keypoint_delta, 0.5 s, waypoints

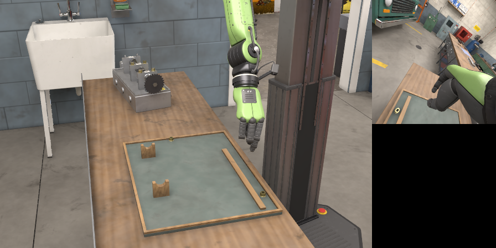R 157 515 968, -3 100 0, 4 0 -100, 9, tips 15 30 125, 15 64 125, 6 43 74, -10 40 66. Base. Camera 1562, -1 43 90, 100 1 0

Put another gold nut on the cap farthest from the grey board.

R498500501501500495500500504t500501499i500500500m500500500r500500500 B503500568
